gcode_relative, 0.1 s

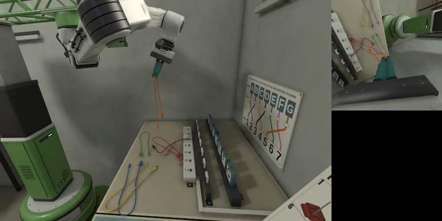R 633 36 416, -43 2 -90, -90 2 43, 2. Base. Camera 751 -680 514, -10 93 -36, 99 9 -6

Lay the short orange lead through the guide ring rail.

G91 G1 X5.7 Y-21.1 Z-1.3 A-0.1 B-2.0 C0.2 S0.1
